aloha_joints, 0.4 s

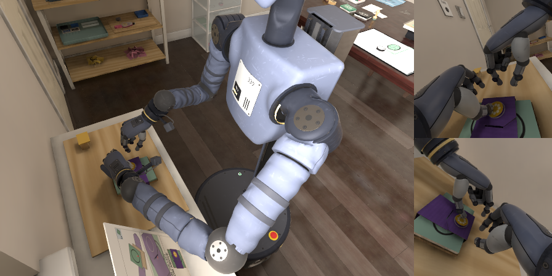R joints 2 20 -26 129 -3 -77 29, 464 -135 71, 22 2 -97, 97 10 23, 7, tips 15 30 125, 15 60 125, 6 44 74, -10 40 66, -21 39 59. L joints 54 26 -82 86 107 -18 -34, 510 -98 63, -5 -56 -83, -46 75 -48, 24, tips 15 -20 125, 15 -74 125, 6 -43 75, -10 -40 67, -21 -39 60. Torso joints 649. Base. Camera 444 496 821, -26 -60 -76, -93 36 3
[0.951, 0.448, -1.430, 1.493, 1.876, -0.323, -0.598, 0.25, 0.015, -0.020, 0.125, 0.015, -0.074, 0.125, 0.006, -0.043, 0.075, -0.010, -0.040, 0.067, -0.021, -0.039, 0.060, 0.035, 0.347, -0.452, 2.259, -0.056, -1.339, 0.497, 0.08, 0.015, 0.030, 0.125, 0.015, 0.060, 0.125, 0.006, 0.044, 0.074, -0.010, 0.040, 0.066, -0.021, 0.039, 0.059, 0.649, 0.000, 0.000, 0.000]

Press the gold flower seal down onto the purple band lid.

[0.939, 0.446, -1.424, 1.487, 1.881, -0.327, -0.614, 0.38, 0.014, -0.007, 0.125, 0.015, -0.075, 0.125, 0.006, -0.043, 0.075, -0.010, -0.040, 0.066, -0.021, -0.039, 0.060, 0.047, 0.354, -0.439, 2.266, -0.028, -1.367, 0.488, 0.04, 0.015, 0.032, 0.125, 0.015, 0.061, 0.125, 0.006, 0.044, 0.074, -0.010, 0.040, 0.065, -0.021, 0.040, 0.059, 0.648, 0.000, 0.000, 0.000]
